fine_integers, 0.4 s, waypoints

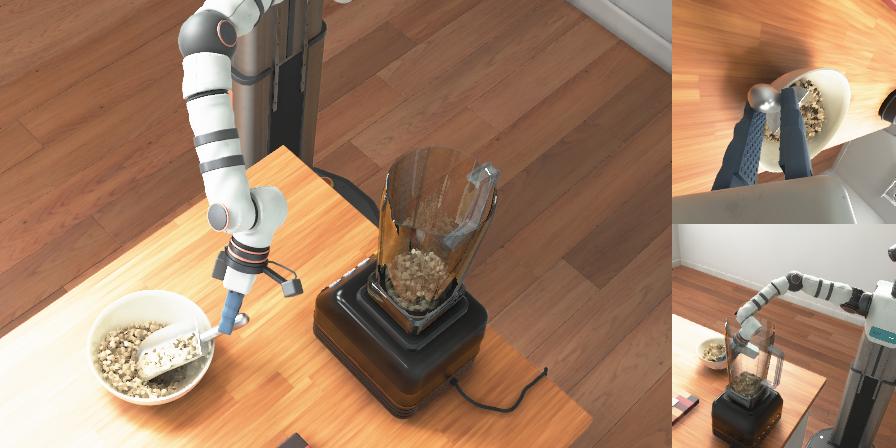R 401 -594 137, 19 -50 -85, 47 -71 52, 21. Camera 1046 -1168 1661, -36 45 -82, 71 70 8
40126,-59411,13698,24828,7014,623,2098

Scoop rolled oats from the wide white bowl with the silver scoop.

42012,-56685,13646,24862,7035,687,0
